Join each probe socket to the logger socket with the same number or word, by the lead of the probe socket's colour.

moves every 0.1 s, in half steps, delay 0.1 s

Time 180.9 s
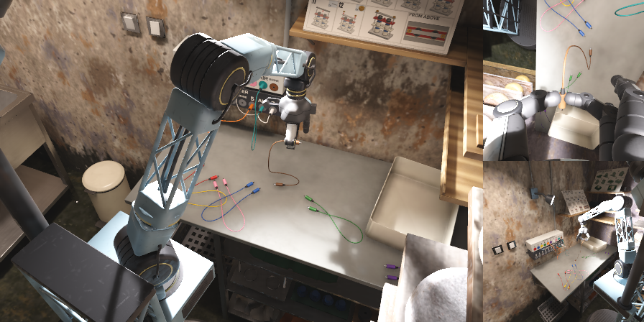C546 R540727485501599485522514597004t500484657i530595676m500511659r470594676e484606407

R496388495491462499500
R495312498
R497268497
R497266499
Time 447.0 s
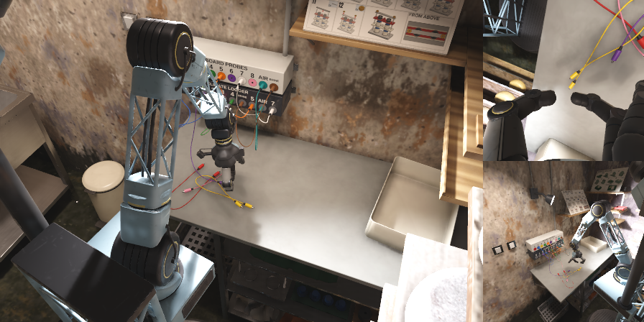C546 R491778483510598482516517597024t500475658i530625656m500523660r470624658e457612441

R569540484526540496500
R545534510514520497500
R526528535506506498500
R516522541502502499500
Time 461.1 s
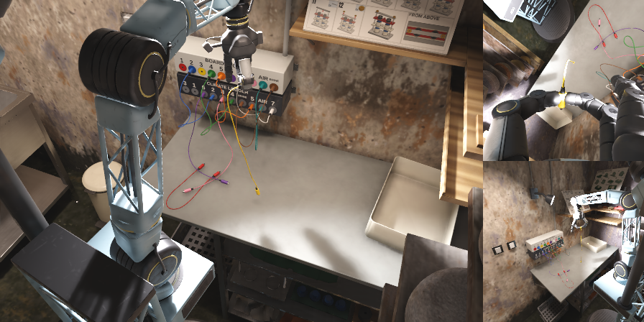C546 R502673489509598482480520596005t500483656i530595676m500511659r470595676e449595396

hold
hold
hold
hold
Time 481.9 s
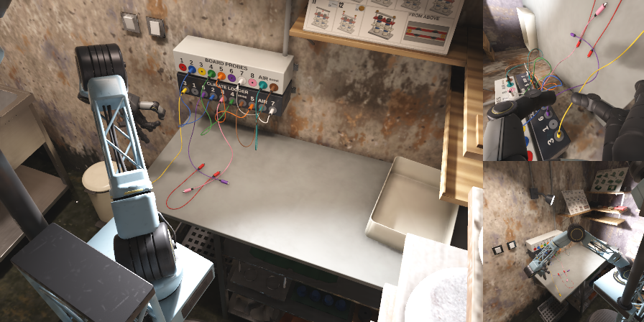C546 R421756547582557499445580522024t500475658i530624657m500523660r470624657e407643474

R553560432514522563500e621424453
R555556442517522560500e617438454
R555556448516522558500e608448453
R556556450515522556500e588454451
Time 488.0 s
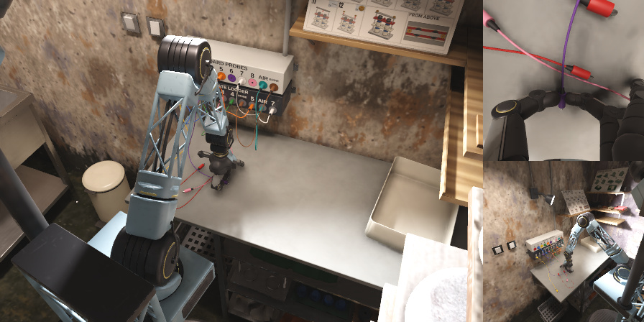C546 R479812517501600503543497590006t500483656i530619662m500511659r470618663e463637470

Ri500492506r500492506
Ri500492505r500492505
Ri500492505r500492505
Ri500492505r500492505
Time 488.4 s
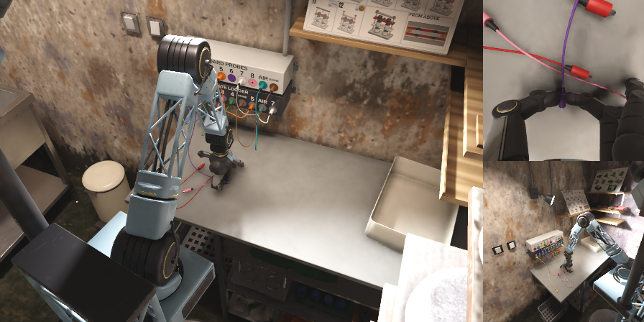C546 R479812517502600504543496590005t500483656i530613666m500512659r470614666e463637470

R498496494i500492505r500492505
R496486491
R492476480i500492505r500492505
R490466468498502501500i500492505r500492505
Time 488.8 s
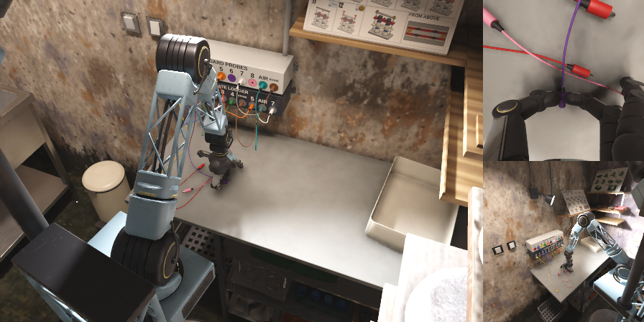C546 R478810516501600503543496590005t500483656i530606670m500512659r470607670e463636469

R485460446498504501500i500492504r500492505
R480460422498506501500i500492504r500493504
R500456418500508500500t500518490m500471480r500496502
R531450430500512500500
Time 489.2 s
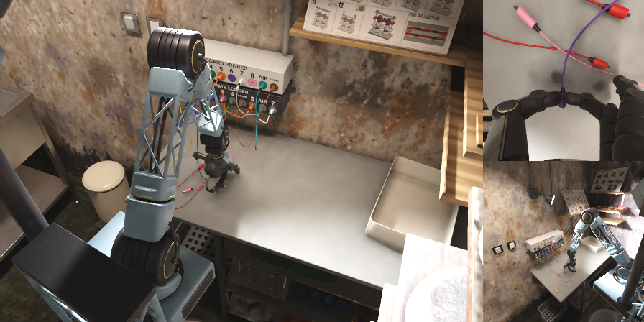C546 R475802503501600503546497589005t500483656i530597675m500512659r470598675e460627461

R562448444498514501500
R577450451498516501500
R586460456498518501500i500499500r500499500
R590472461498518501500
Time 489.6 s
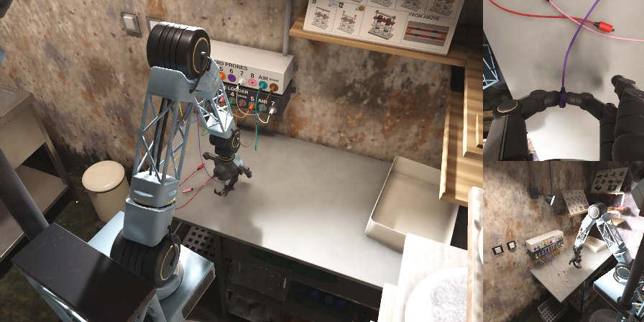C546 R488792492502600503555496583005t500484657i530596676m500512660r470597676e464618448

R595494478498518501500
R597514505499516498500r500498500
R589532530499514498500
R578544547500512500500
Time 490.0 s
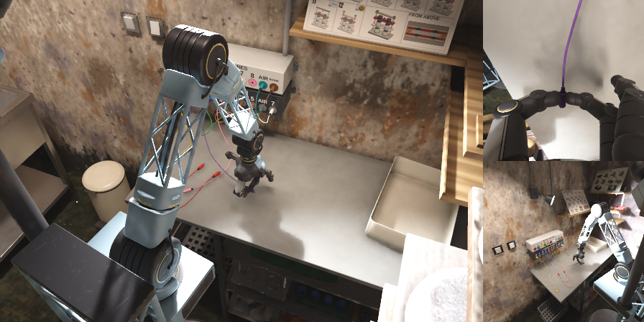C546 R507792489502600502565497576005t500484657i530595676m500512660r470595676e474618444

R560554556500510500500
R541564557499508498500
R521562543501506497500
R507552523
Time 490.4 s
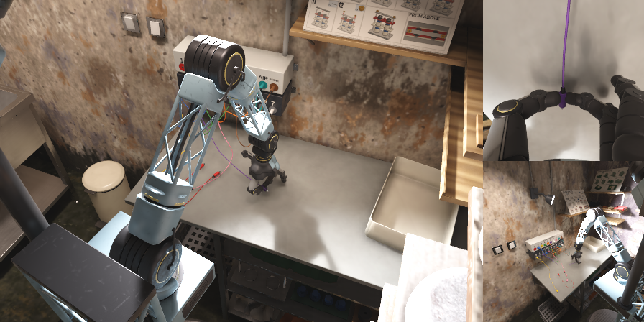C546 R519804500502600501570498571005t500484657i530595676m500512660r470594676e483630454

R502536506
R498528501t500516491m500473482
R498518501t500507496m500487493
Rt500499500m500499500
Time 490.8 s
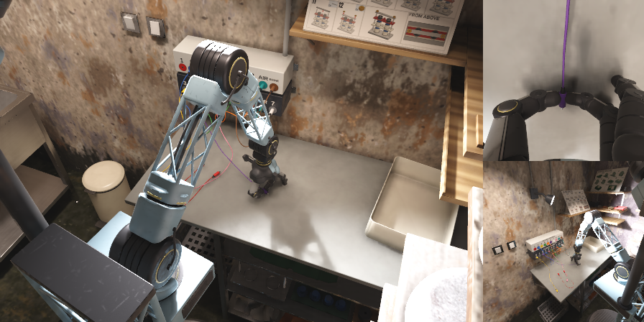C546 R519810502503600503571496570005t500484657i530595676m500512660r470595675e486637460

Rm500500499
Rm500500499
Rt500500499m500500499
Rt500498499i500503499m500501499r500503499
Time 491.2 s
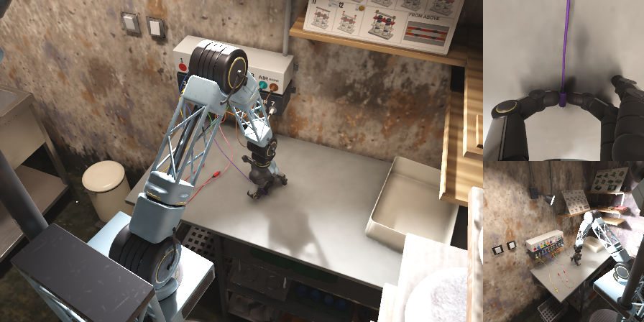C546 R519810502505600504571494570009t500482657i530595676m500514661r470595675e486637460

Rt500494500i500509496m500506499r500506497
Rt500490500i500515492m500510499r500516492
Rt500493501i500520488m500508500r500527484
Rt500497501i500520487r500523485
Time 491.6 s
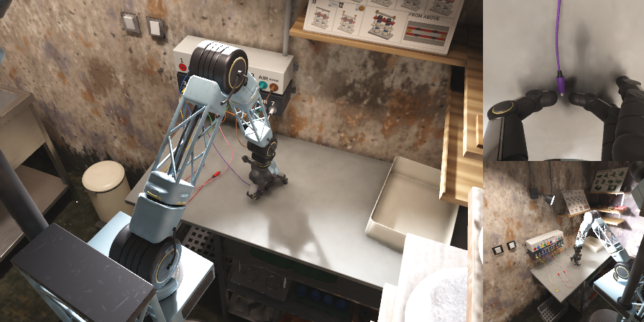C546 R519811502504600504571495570022t500476657i530605671m500521660r470604671e486637460

Rt500501501i500519485m500501501r500519485
Ri500510492r500507494
Rr500503498
Rm500499500
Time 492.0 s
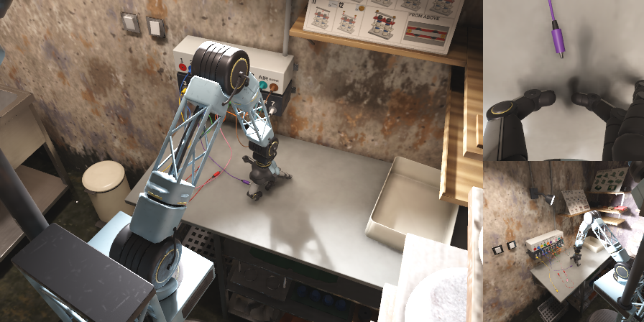C546 R519811502503600502571497571025t500475658i530625656m500523660r470626656e487638461

hold
hold
hold
R500482500r500502498
R499460498
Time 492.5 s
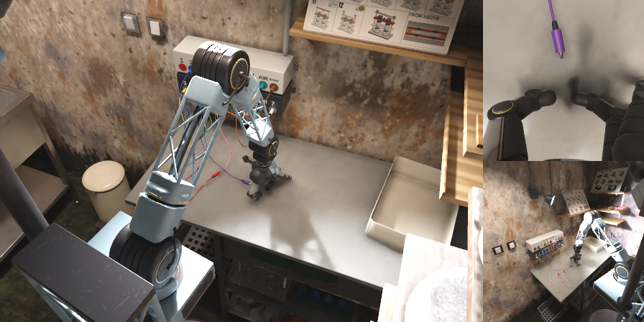C546 R519811502502600502571497571024t500475658i530625657m500523660r470623659e487638460

R499428496
R496408489
R485402463
R471418432498498501500
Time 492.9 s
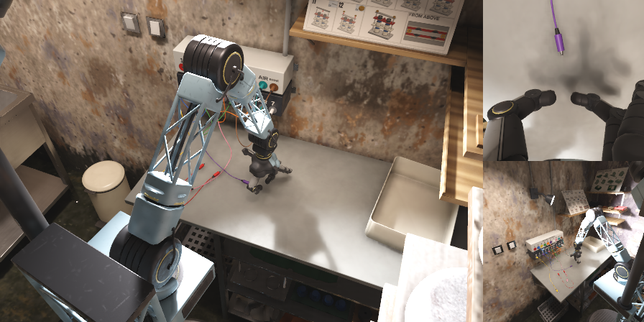C546 R519798501503600503571496571024t500475658i530625657m500522660r470623659e482629453

R461470410496482501500
R449520408495464504500
R428540438493446503500
R407528476492434501500
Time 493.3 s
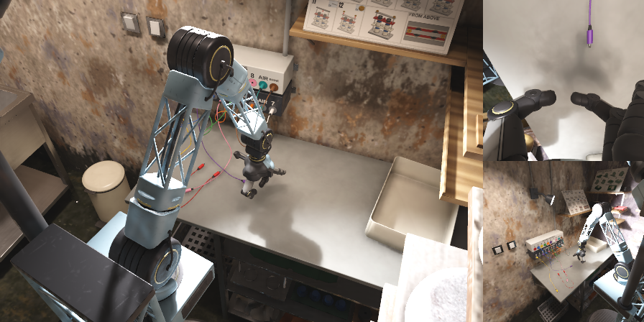C546 R511790485502600502561498579024t500475658i530625657m500522660r470623659e478618441

R389514513492428497500
R389504535494428496500
R390496547497428497500
R393488557499428496500
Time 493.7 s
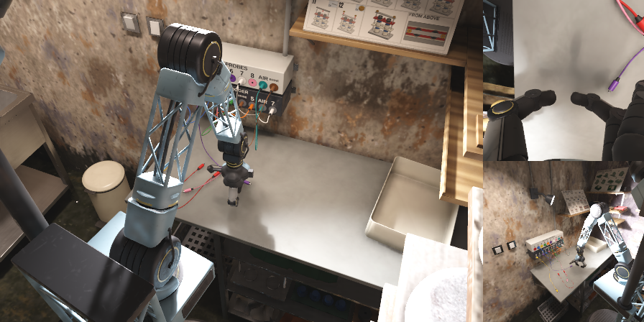C546 R490794485503600498516502599024t500475658i530625657m500522660r470623659e469618446

R392484566501428497500
R393482572504430499500
R399480576506432500500
R403478581506434500500
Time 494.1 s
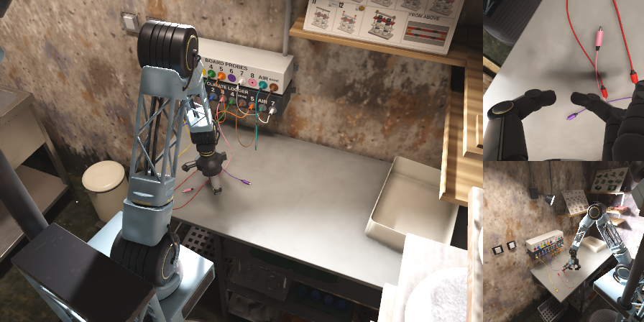C546 R468791498506600501464501593024t500475658i530625657m500522660r470623659e458617449

R407476586507436502500
R419478590507444502500
R458490591505464502500
R498502593
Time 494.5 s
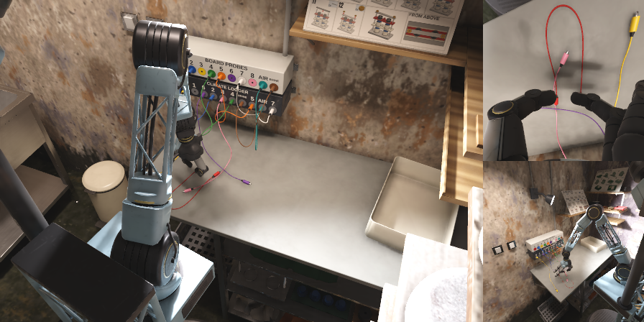C546 R449787516504600507426498567024t500475658i530625657m500522660r470623659e454618451

R529512590
R539514584
R540514568
R534512553
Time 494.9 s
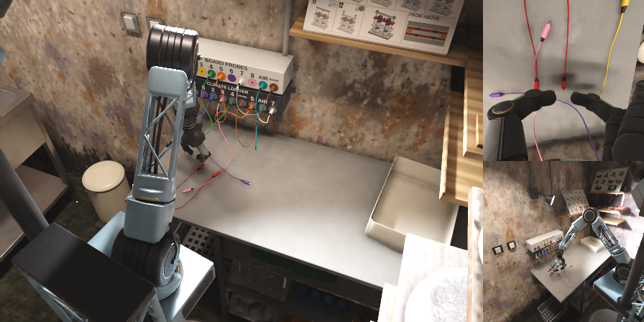C546 R451788535503600508422497563024t500475658i530625657m500522660r470623659e459626460

R520506529
hold
hold
hold
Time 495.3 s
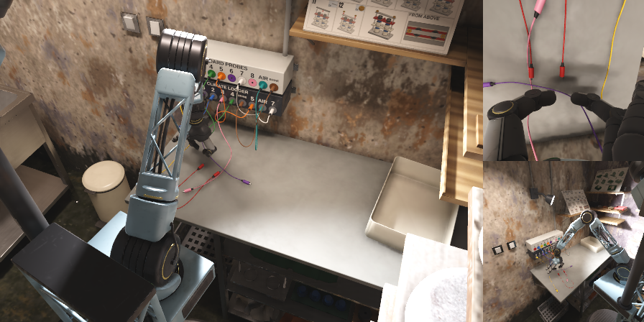C546 R456790542503600508422497563024t500475658i530625657m500522660r470623659e463631464

R495524491497500503500
R487550484491502505500
R486576482490502508500
R489582487492500507500
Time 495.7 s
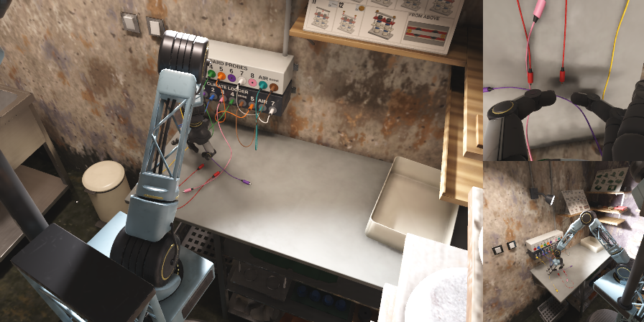C546 R454795540501600506423497563024t500475658i530625657m500522660r470623659e464634466

R495572491
R499554496
R499536498
R500524500
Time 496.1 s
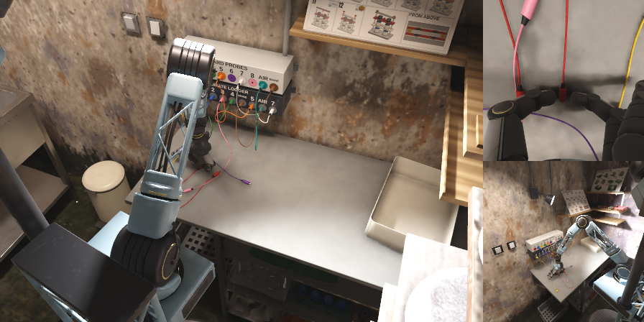C546 R453809538498600502423497563024t500475658i530625657m500522660r470623659e466643474

R500512500
hold
R500504500
Rt500501501m500498500r500502498
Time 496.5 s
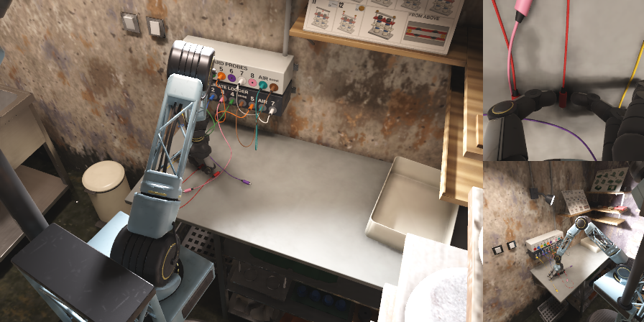C546 R453812538498600502423497564023t500476657i530625657m500522660r470623659e466645476

Rt500504501m500495500
Rm500495500
Rm500495500
Rt500503501m500495500
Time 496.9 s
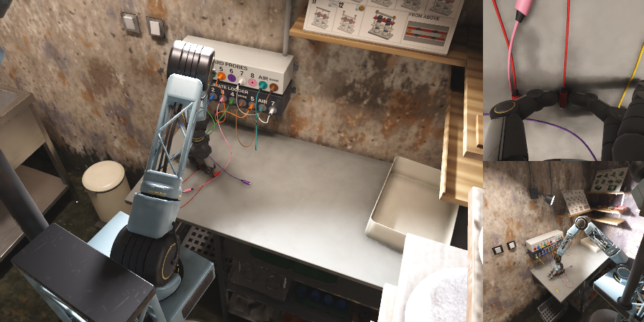C546 R453812538498600502423497564016t500479657i530625657m500518660r470622659e466645476

Rm500495500
Rt500503501m500495500
Rt500503501m500495500
Rt500502499i500498501m500494497r500502498
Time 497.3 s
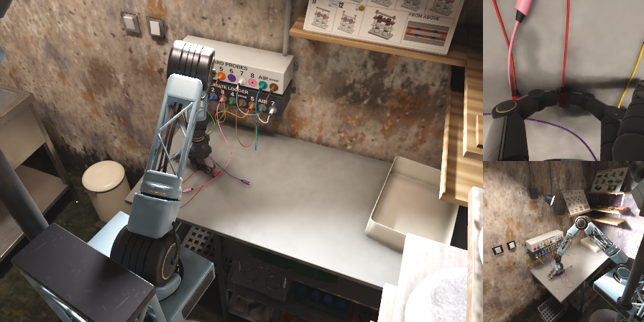C546 R453812538498600502423497564010t500481658i530625657m500514661r470622660e466645476

Rt500510494i500495504m500482489r500499501
Rt500517490i500493506m500473481r500496504
Rt500518489i500492506m500471479r500492506
Ri500492506m500472480r500491507
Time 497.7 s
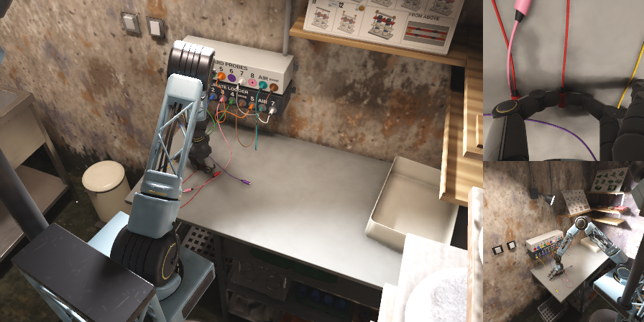C546 R453812538498600502423497563005t500483657i530620661m500511659r470619662e466645476

Rt500518490i500492506r500492506
Ri500492505r500492505
Ri500492505r500493505
Ri500492505m500471480r500493505
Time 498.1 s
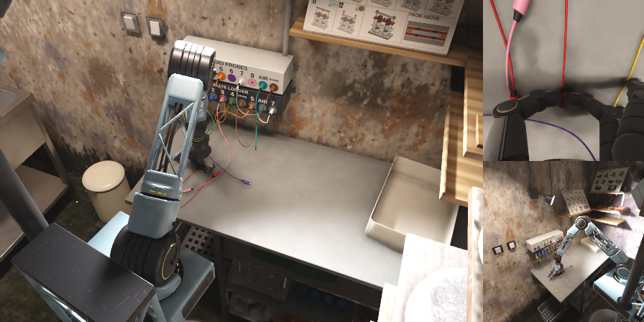C546 R452812539497600503423496563005t500483657i530615665m500511659r470613667e467645476

Rt500518489i500492505r500492505
Ri500492505r500494504
Ri500492505r500496503
Ri500492505r500494504
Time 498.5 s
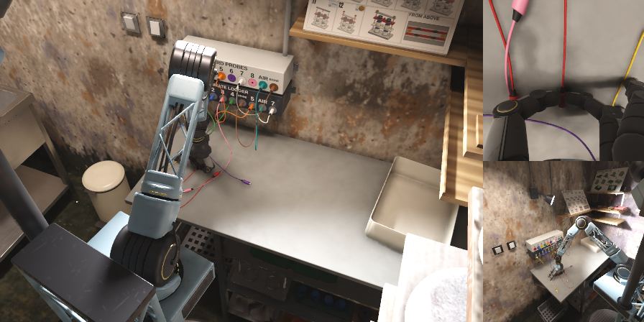C546 R452812539496600504423495563005t500483657i530612666m500511660r470611668e467645475

hold
Ri500492505r500497502
hold
Ri500492505r500496502
R503498497
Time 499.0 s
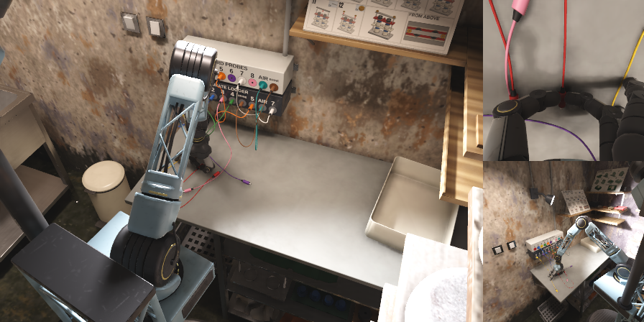C546 R452812539496600504423494563005t500483657i530611667m500511660r470611668e468645475

R503488497
R500468496i500492505r500492505
R499446496i500492504r500492504
R492416484i500492504r500493504
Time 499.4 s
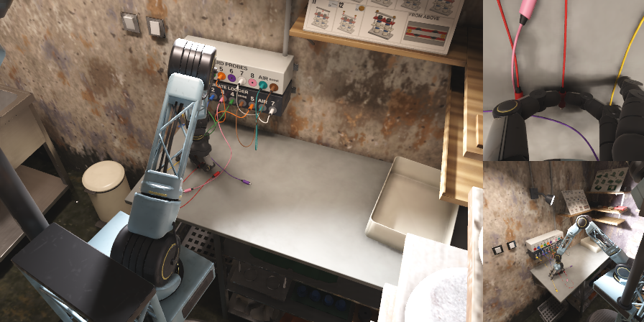C546 R453808538497600503423496564005t500483657i530603672m500511660r470605672e467643474

R486396465i500493504
R472406429i500495503r500496502
R458434398
R466448406493494488500
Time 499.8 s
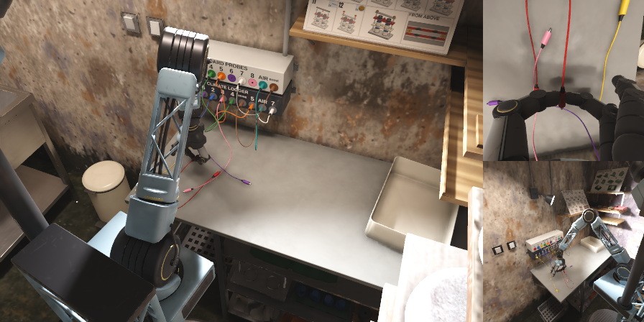C546 R448789528498600503423496563005t500483657i530596676m500511660r470599675e464628461

R488442442485486472500e428456464
R502436473480482460500r500498501
R511434483478480455500
R508430482479480450500
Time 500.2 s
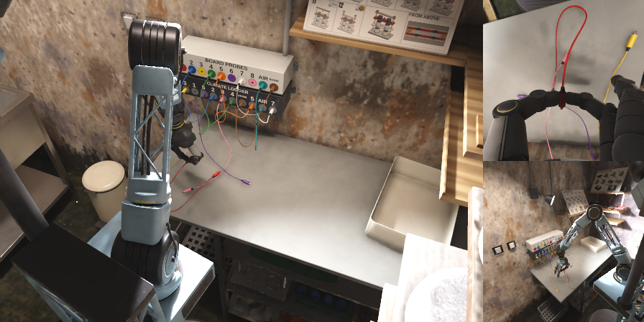C546 R447777516518598495418518555005t500483657i530595676m500511660r470596676e451617451

R505424479477480447500
R496406463477482440500
R490386452475482437500
R487370456475484435500
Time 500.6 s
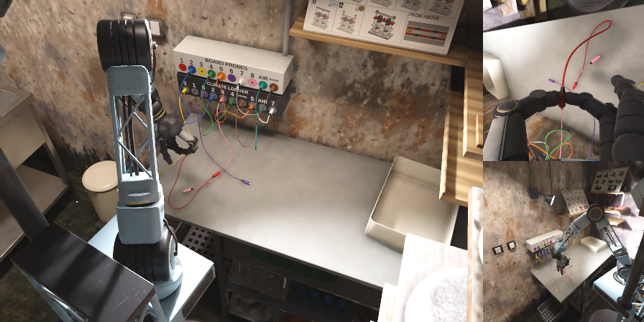C546 R448759510554583485426555538005t500483657i530595676m500511660r470595676e435614448

R492366469475486435500
R496370484477488436500
R496364491480490443500
R499344496488496464500
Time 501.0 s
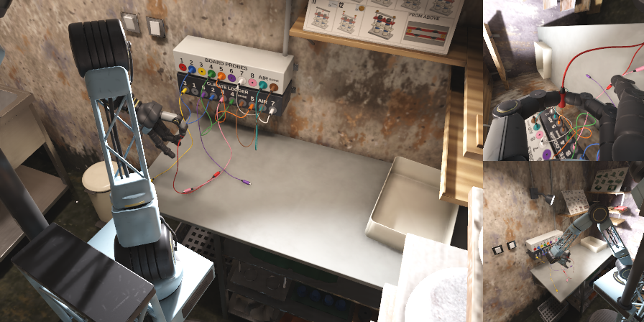C546 R448731504585550482453586520005t500483657i530595676m500511660r470595676e422612443

R499322498
R502296495
R501278497
R500304500
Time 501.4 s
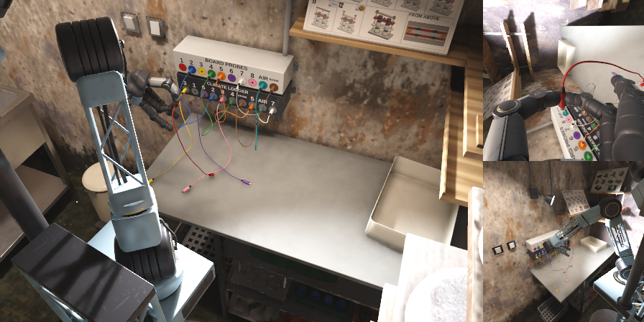C546 R447692503589541482462591517005t500483657i530595676m500511660r470595676e423604428

R500388500
R501466502499500496500
R500500504
hold
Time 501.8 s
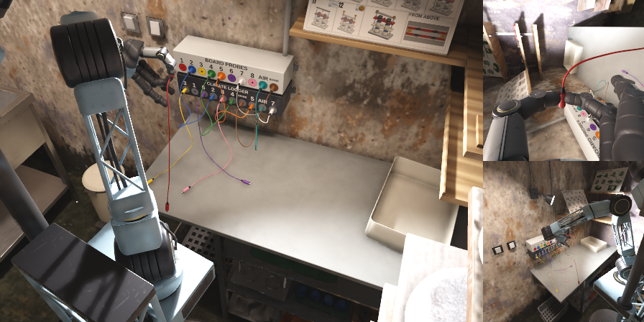C546 R447672504589541482462591516005t500483657i530595676m500511660r470595676e426600417

hold
hold
hold
hold
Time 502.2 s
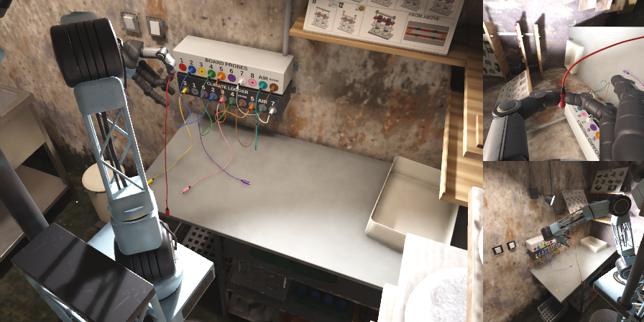C546 R447672504590540482463591516005t500483657i530595676m500511660r470595676e426600417

hold
hold
hold
hold
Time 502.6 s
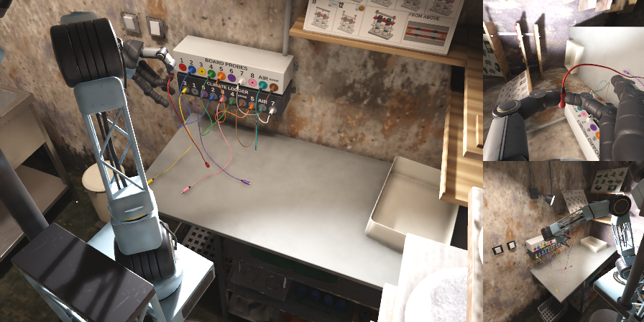C546 R447672504590540482463591516005t500483657i530595676m500511660r470595676e426600417

hold
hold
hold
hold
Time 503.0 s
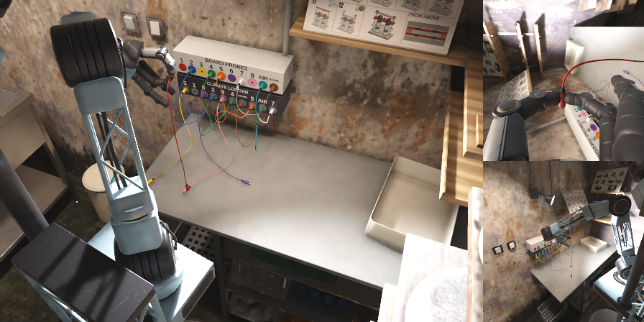C546 R447672504590540482463591516005t500483657i530595676m500511660r470595676e426600417

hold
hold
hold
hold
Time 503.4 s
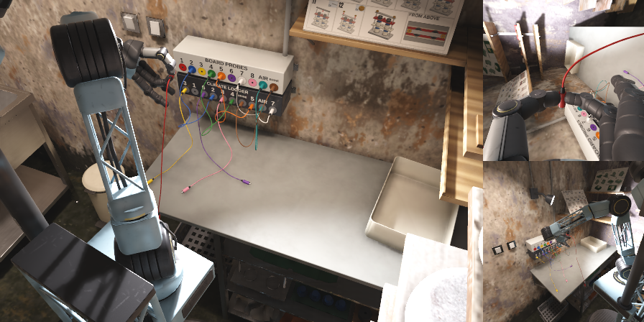C546 R447672504590540482463591516005t500483657i530595676m500511660r470595676e426600417

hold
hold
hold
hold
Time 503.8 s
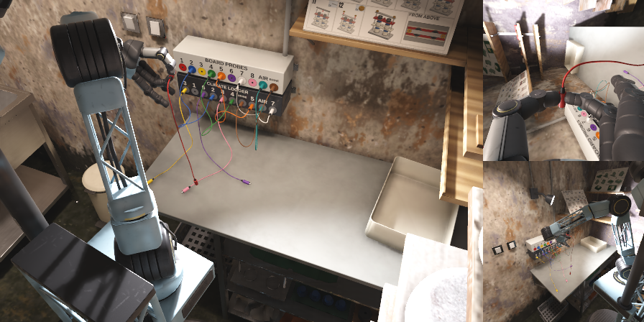C546 R447672504590540482463591516005t500483657i530595676m500511660r470595676e426600417

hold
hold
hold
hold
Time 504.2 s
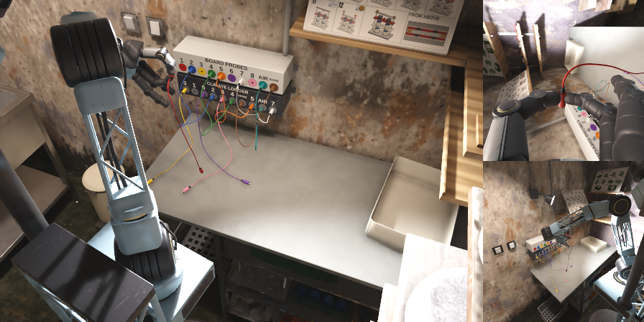C546 R447672504590540482463591516005t500483657i530595676m500511660r470595676e426600417

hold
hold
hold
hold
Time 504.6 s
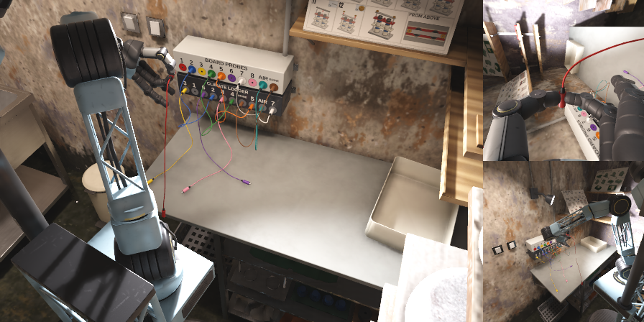C546 R447672504590540482463591516005t500483657i530595676m500511660r470595676e426600417

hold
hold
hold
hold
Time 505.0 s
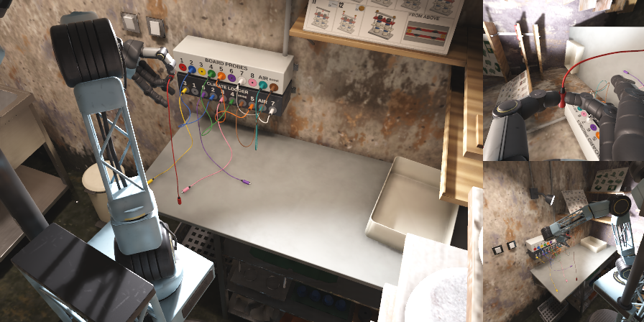C546 R447672504590540482463591516005t500483657i530595676m500511660r470595676e426600417

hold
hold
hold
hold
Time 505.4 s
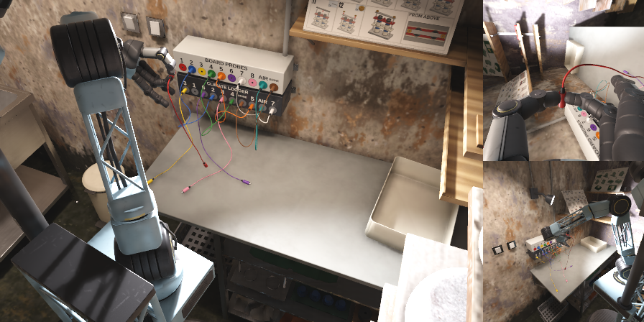C546 R447672504590540482463591516005t500483657i530595676m500511660r470595676e426600417

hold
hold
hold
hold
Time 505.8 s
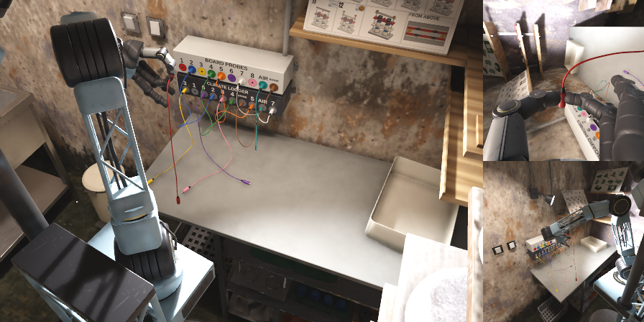C546 R447672504590540482463591516005t500483657i530595676m500511660r470595676e426600417

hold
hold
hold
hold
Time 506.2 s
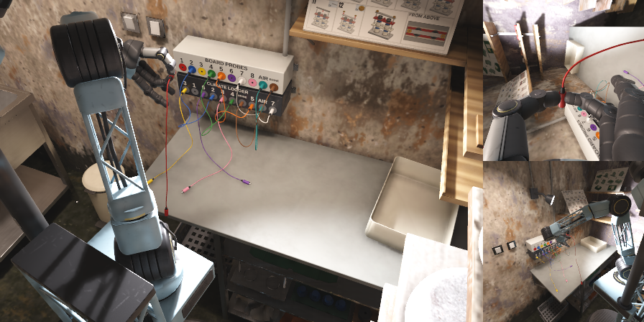C546 R447672504590540482463591516005t500483657i530595676m500511660r470595676e426600417

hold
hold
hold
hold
